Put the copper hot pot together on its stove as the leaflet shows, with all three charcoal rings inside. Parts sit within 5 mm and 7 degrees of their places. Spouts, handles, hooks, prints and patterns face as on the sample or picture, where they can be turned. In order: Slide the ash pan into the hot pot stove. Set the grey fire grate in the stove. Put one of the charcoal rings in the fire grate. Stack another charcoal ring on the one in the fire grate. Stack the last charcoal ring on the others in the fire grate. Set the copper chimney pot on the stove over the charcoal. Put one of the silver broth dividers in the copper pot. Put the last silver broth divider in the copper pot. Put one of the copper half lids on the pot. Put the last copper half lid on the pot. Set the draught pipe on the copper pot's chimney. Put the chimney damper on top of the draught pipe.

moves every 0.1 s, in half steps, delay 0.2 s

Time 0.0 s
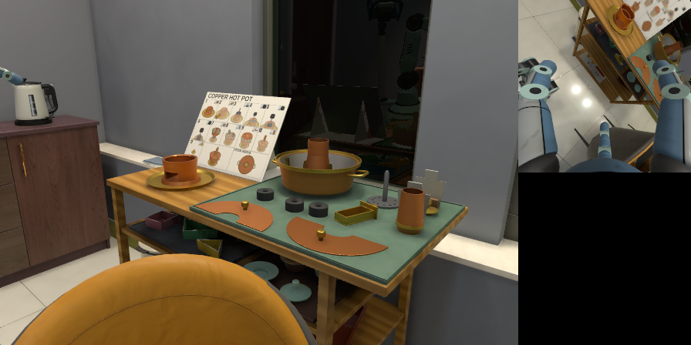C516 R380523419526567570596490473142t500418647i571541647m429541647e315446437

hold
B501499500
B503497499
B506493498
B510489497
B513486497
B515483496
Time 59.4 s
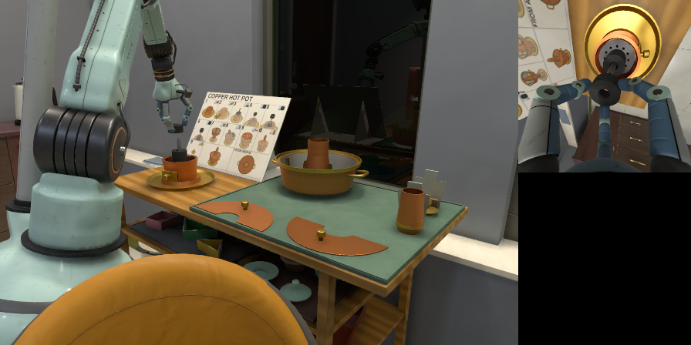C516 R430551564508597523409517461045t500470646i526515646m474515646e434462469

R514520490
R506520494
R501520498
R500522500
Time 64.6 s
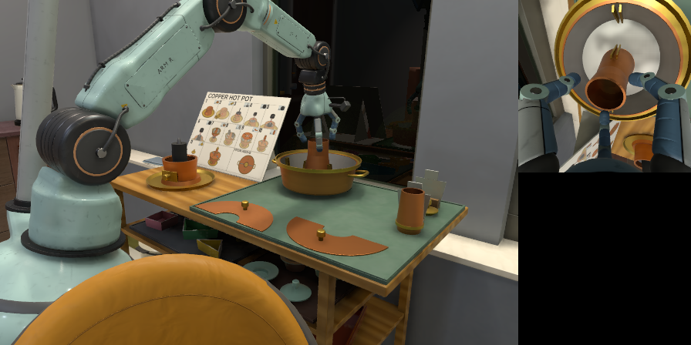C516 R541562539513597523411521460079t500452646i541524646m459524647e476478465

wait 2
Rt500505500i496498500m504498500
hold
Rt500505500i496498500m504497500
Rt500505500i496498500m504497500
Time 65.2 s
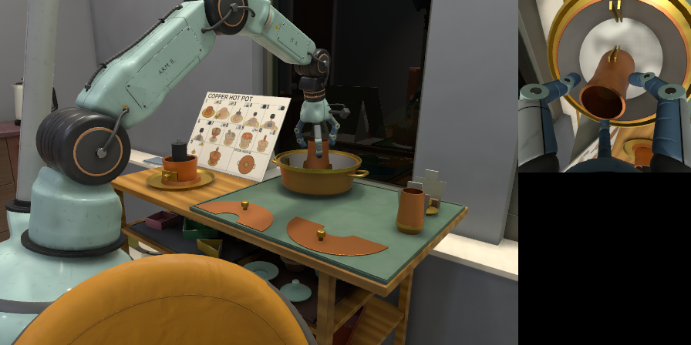C516 R541564539513597523411521461076t500454646i540523646m460523647e477478465

Rt500505500i496498500m504497500
Rt500505500i496498500m504498500
Rt500505500i496498500m505498500
Rt500505500i500500501m505498500
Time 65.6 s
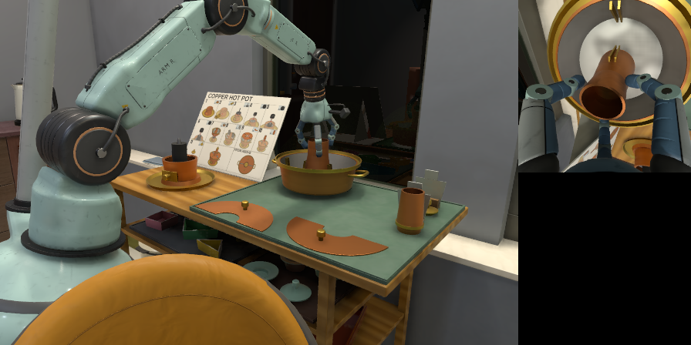C516 R541564539513597523411521461065t500461646i535521646m465520647e477478465

Rt500499500m505498500
Rt500503499i495497499m505497499
Rt500512497i483490495m515491495
Rt500521493i473485489m524486489
R500496500t500523492i472484488m527485488
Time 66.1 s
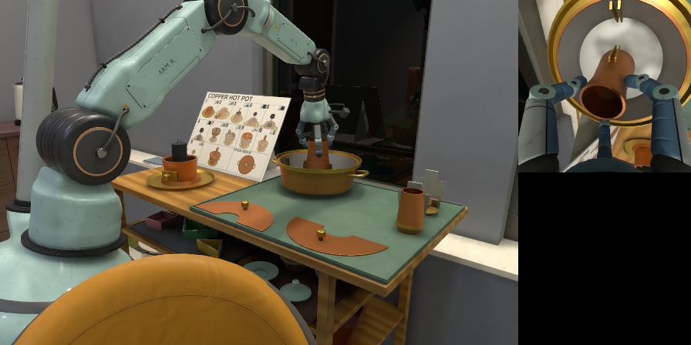C516 R541564539513597523411521461058t500464646i534519646m469518646e477478465

R500476500
R500450500
R500414500t500520493i472483488m526484488
R499384498500498500500
R495376496
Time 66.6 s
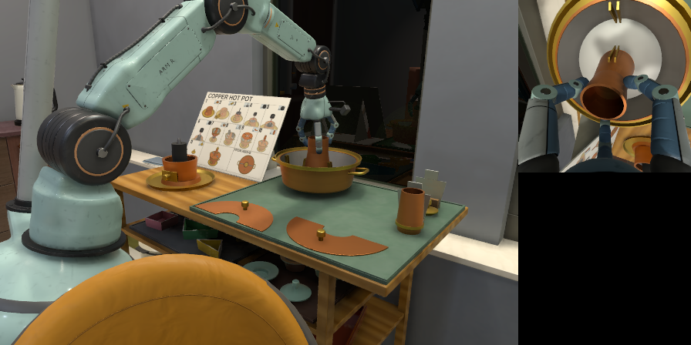C516 R542558540512597522411521460056t500466646i534520646m470519646e476476464

R487382496500498500500
R466392488500496500500
R441406480
R417432470500496500500
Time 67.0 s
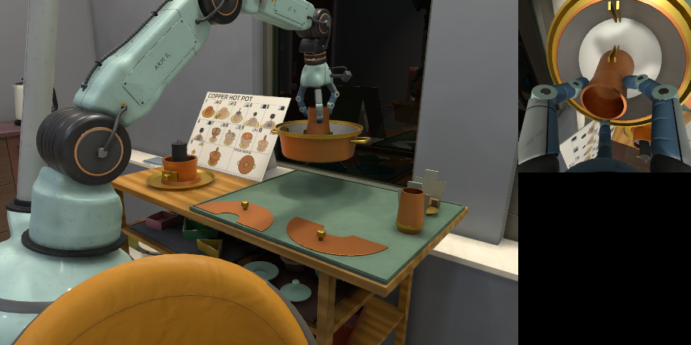C516 R539534539512597523411521459056t500466646i534519646m470518646e471470461

R399460467
R393478467499498502500
R393484473499496502500
R391484481
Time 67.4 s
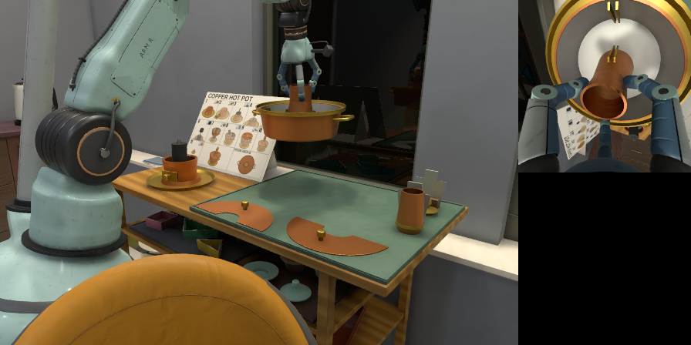C516 R521523533512597523412521457056t500466646i534519646m470519646e457457449

R386484488500496500500
R387484499i471485488m525483488
R390484510499496502500
R391484521
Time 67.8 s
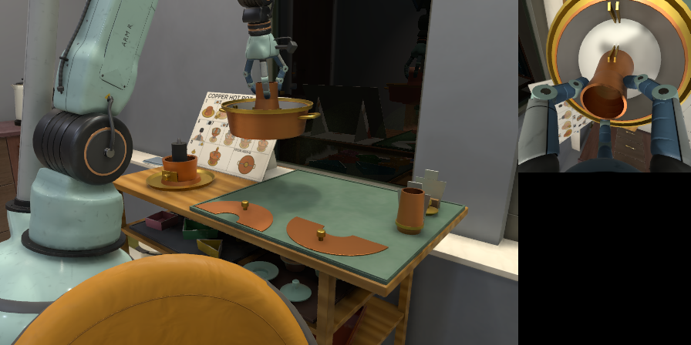C516 R497521529512596523414522455056t500466646i534519646m470519646e446449439

R391482529501496502500
R396482537
R399484549
R405486559500496500500
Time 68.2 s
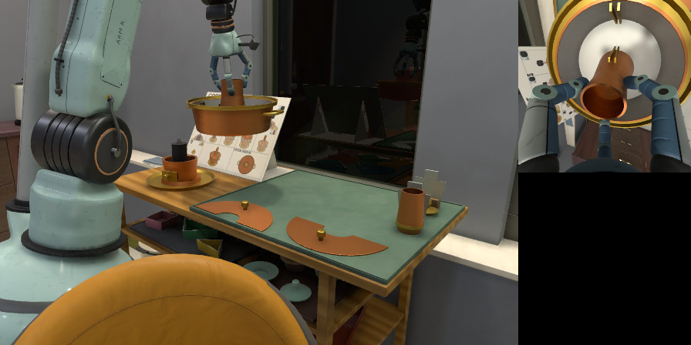C516 R473519534511597524414521453056t500466646i533520646m469518646e442448437

R407486564
R412484569501496502500
R418488571501496502500
R420500570
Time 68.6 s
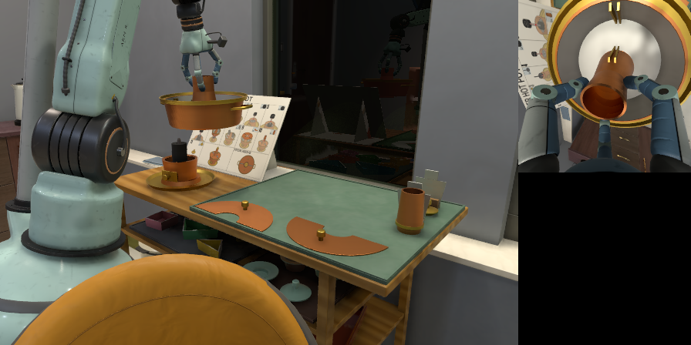C516 R452517547511597523415521451056t500466646i533520646m469518646e440451448

R427516559502498501500
R446530538
R467536519502498501500
R486522504
